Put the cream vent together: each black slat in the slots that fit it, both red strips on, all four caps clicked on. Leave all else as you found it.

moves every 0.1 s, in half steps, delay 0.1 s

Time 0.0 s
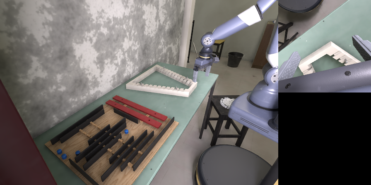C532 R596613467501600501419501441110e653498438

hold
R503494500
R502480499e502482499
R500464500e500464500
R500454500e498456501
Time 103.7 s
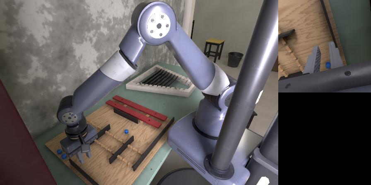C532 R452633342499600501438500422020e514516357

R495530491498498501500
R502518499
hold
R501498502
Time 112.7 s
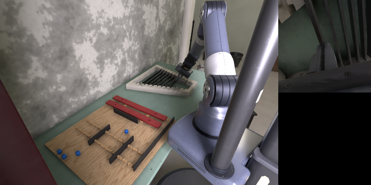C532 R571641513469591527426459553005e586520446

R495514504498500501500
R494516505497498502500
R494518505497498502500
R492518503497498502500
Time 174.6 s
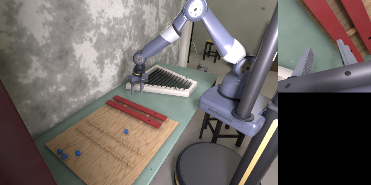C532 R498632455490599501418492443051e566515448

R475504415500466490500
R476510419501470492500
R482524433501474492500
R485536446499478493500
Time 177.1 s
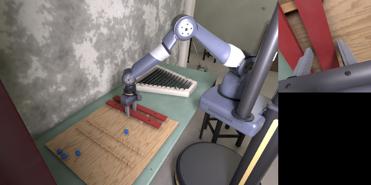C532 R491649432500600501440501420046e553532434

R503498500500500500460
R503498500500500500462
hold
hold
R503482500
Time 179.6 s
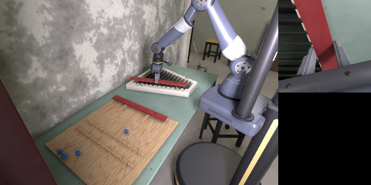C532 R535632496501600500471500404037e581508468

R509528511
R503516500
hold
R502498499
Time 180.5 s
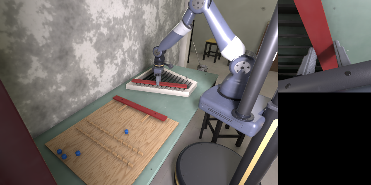C532 R536637497501600500472500404037e580510470

R503508500
R501508502
R501510502
R502514499
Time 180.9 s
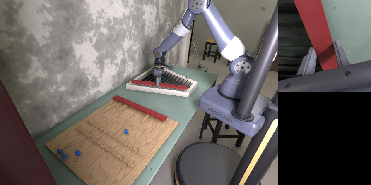C532 R536639497500600500472500404037e579511471

R502514499
R502512499
R503510500500500500500
hold
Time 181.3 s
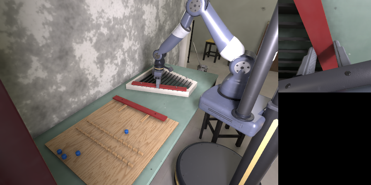C532 R536642497500600500472500404037e577513472

hold
R502498499
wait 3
R503498500500500500510
hold
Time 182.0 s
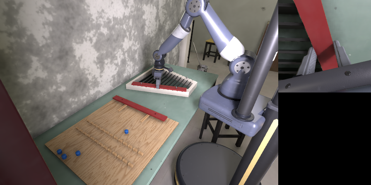C532 R536643497500600500472500404037e577513472

hold
hold
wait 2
R502484499
R500466497
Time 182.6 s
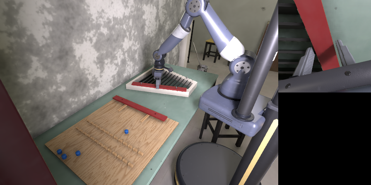C532 R536643497500600500472500404047e577513472

R492454483500502500500
R481454467500506500503
R465464446500510500500
R454478432500514500500
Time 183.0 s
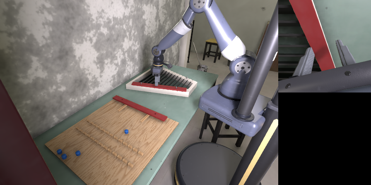C532 R531633490500600500468500405050e579508465

R448490422500516500500
R444496417500516500500
R443498415498516501500
R443500415498516501500
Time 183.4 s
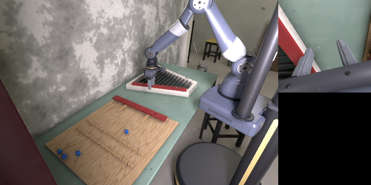C532 R521632475501600501458501409050e575509458

R445502416500516500500
R447502417500516500500
R449506423500514503500
R452514431500514503500
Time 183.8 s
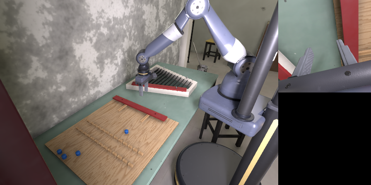C532 R508632457501600501447501415050e568513448

R461526442498512501500
R468536454500508500500
R483536475500504500500
R495528491
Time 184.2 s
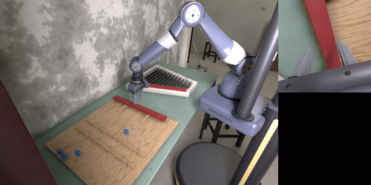C532 R500639445501600502441502419050e561519442

R502516499
hold
hold
hold
R503512500
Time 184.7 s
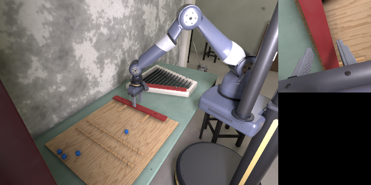C532 R500642445500600501441501419050e559522441

R504526502498502501500
R504530502
R501522502
R500512500
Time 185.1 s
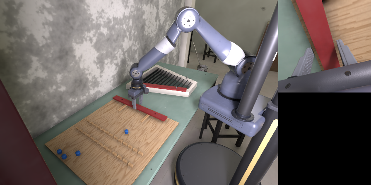C532 R500647445500600500440500420050e558525442

hold
R503498500
R503498500500500500460
R503498500500500500460
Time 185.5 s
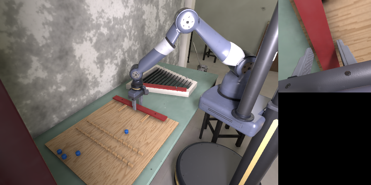C532 R500648445500600500440500420050e557526442

R502498499500500500460
R503498500500500500462
hold
hold
R500482500
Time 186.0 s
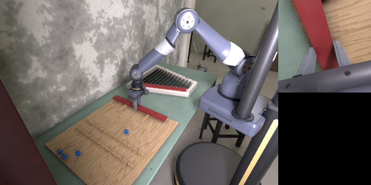C532 R500648445500600500440500420037e557526442

R503464500
R504444502
R509434508
R521436527500502500500
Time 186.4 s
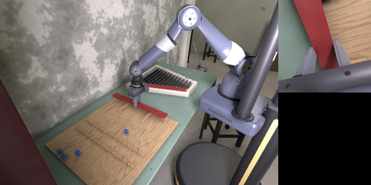C532 R500642445500600500440500420037e560522442

R537446550500504500500
R549464568500506500500
R555478579500506500500
R560488585500506500500
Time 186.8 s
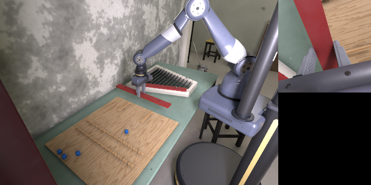C532 R507631455500600500438500421037e568513446

R563494588502506499500
R565496589502508499500
R564496590500508500500
R564496590500508500500
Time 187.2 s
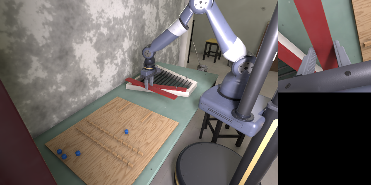C532 R520629473500600500434500425037e575508456

R565498591502506499500
R565496591502506499500
R565496589500508500500
R565496589500508500500
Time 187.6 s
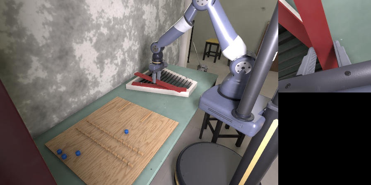C532 R533629493500600500431500428037e582506465

R563496588502506499500
R563496588502506499500
R564496590501508502500
R565496591501508502500
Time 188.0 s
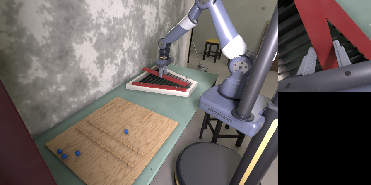C532 R547628512500600500427500432037e589506475

R564496590502508499500
R564498590502506499500
R564498587500506500500
R560502582500506500500
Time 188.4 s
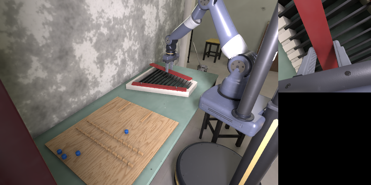C532 R560628532500600500423500436037e596508485

R557506578502506499500
R549518568502506499500
R540528553
R522532531
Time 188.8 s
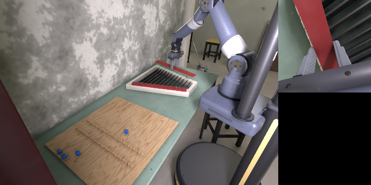C532 R573631550500600500420500440037e602515497

R509528511501502502500
R503516500
hold
hold
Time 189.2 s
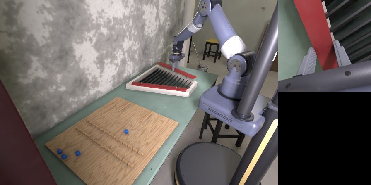C532 R575636553500600500420500441037e602517499

hold
hold
R500498497
hold
R500498497
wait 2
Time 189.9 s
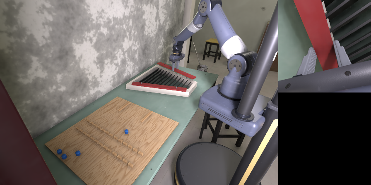C532 R575636553500600500420500441037e602517499

hold
R502502499500500497500
R502506499
R502510499
R502510499
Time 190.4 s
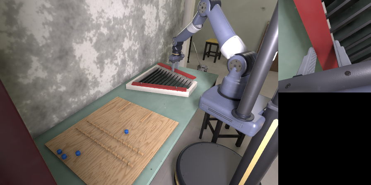C532 R575637553501600500420501441037e602518499

R502510499
R502510499
R500512500
R500514500
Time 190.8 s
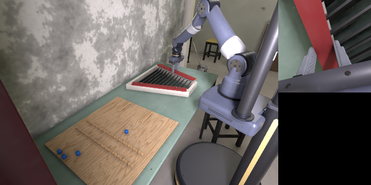C532 R575641553501600500420501441037e601520501

R502512499
R502510499
hold
hold
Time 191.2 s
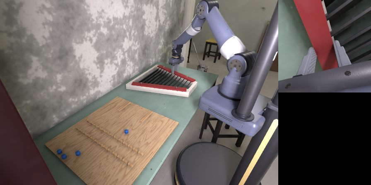C532 R575643553501600500420501441037e600521501

hold
R502498499500500500510
hold
hold
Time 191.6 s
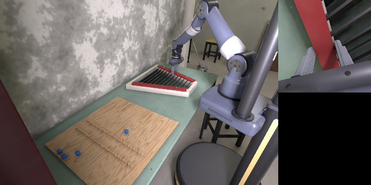C532 R575643553501600500420501441046e600521502

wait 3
R500482497
R499464493500500500487
R490452477
R478452456
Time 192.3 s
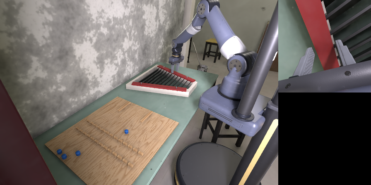C532 R575639552501600500420501441043e601519500

R464466432
R455482418
R451494409
R448498403
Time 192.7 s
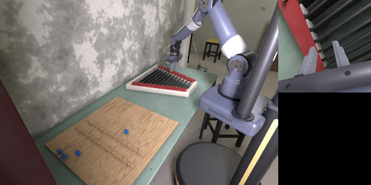C532 R567632539501600500420501440034e598511490

R447500402
R446500403
R444500401
R446500400
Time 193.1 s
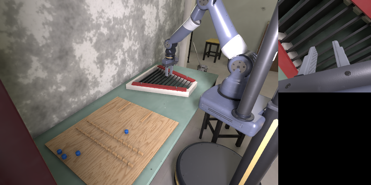C532 R556632519501600501420502440034e592507480

R447500402
R447500402
R447500402
R446500403
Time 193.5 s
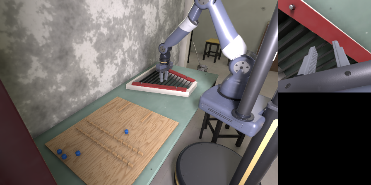C532 R544632497501600501420502440034e585505469

R444500401
R447500404
R448500403
R447500402
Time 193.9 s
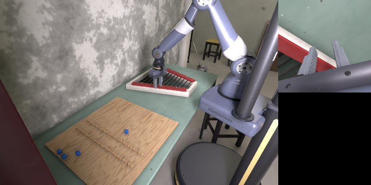C532 R532633476501600501420502440034e579506458

R447500402
R447500402
R446500403
R446500403498502501500
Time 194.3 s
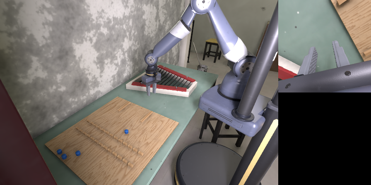C532 R520633455501600501420502441034e573508446

R448500403
R447500402
R447500402
R447498404
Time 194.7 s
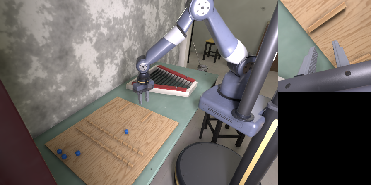C532 R508633434501600501419501441034e567513435

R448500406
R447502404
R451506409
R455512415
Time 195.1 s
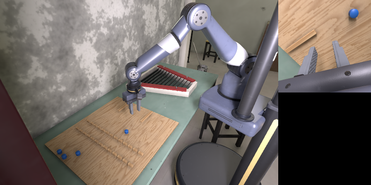C532 R494634410501600501419501441034e559524422

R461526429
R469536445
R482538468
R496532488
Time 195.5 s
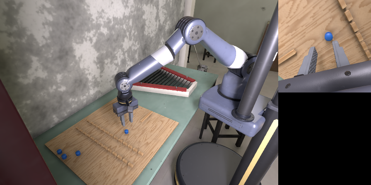C532 R487639397501600501419501441034e555533416

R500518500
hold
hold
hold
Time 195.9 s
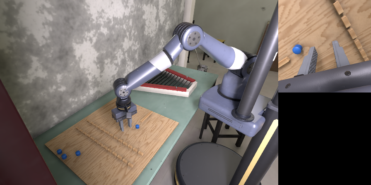C532 R486644396500600501419501441034e553536415

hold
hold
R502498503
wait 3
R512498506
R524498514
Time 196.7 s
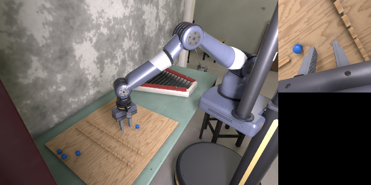C532 R486644396500600501419501441034e553536415

R533498522
R541500526
R545498528500502500500
R542498528
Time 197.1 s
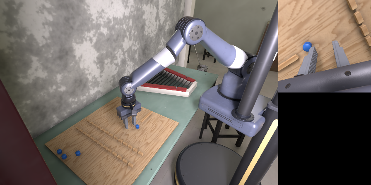C532 R494644401500600501419501442034e557529418

R532498521
R521498514
R513498507
hold
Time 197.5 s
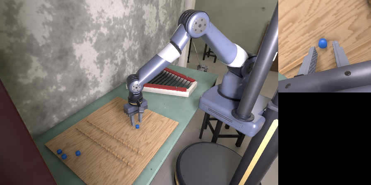C532 R500644404500600501419501442034e559525419

hold
hold
R501508502
R501518502
R500524500
